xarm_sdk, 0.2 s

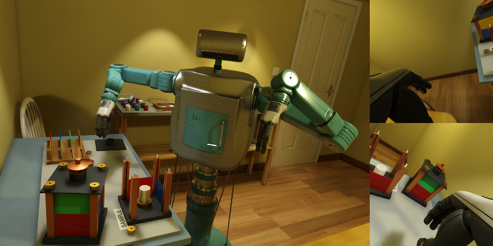R 413 -336 987, 9 2 -100, 95 29 9, 27, tips 16 26 124, 24 68 126, 7 68 125. L 379 285 1100, 0 0 -100, -100 0 0, 96, tips 15 12 123, 21 -106 124, 4 -106 125. Base. Camera 1226 361 1384, -88 -37 -29, -42 90 11
right.set_servo_cartesian([413.1, -335.8, 986.7, 174.7, 0.2, 106.8])
right.set_gripper_position(235)
right.move_thumb(15.5, 26.3, 124.0)
right.move_index(23.8, 67.9, 125.6)
right.move_middle(6.6, 67.9, 125.4)
left.set_servo_cartesian([379.0, 285.4, 1099.9, 179.9, -0.1, -90.0])
left.set_gripper_position(850)
left.move_thumb(15.1, 12.0, 123.1)
left.move_index(21.2, -105.7, 124.2)
left.move_middle(4.1, -106.2, 125.3)
base.move(0.0, 0.0, 0.0)

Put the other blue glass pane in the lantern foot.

right.set_servo_cartesian([397.4, -394.2, 980.0, 175.0, 0.3, 97.8])
right.move_thumb(15.6, 26.8, 124.0)
right.move_index(23.8, 67.9, 125.7)
right.move_middle(6.6, 68.0, 125.3)
left.set_servo_cartesian([379.1, 285.3, 1099.7, 179.9, 0.0, -90.0])
